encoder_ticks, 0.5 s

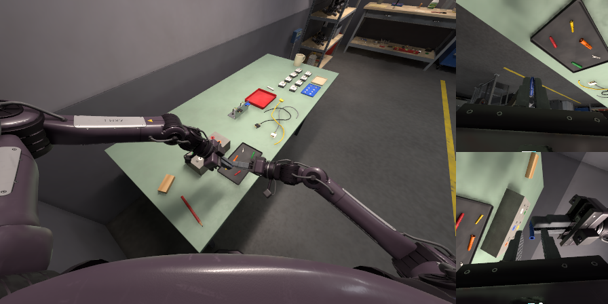R joints 12 46 -36 107 -34 9 98, 480 -29 166, 35 89 -29, -33 41 85, 30. L joints 95 38 -117 102 -29 16 70, 479 5 162, 1 -63 -77, 100 4 -2, 7. Torso joints 841. Camera 131 1 696, 62 1 -79, 2 -100 0
2190,2567,1643,3260,1663,2148,3167,30,3131,2484,712,3206,1713,2228,2843,7,841

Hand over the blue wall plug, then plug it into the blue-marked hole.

2190,2567,1643,3260,1663,2148,3167,0,3131,2483,713,3205,1712,2229,2844,30,841
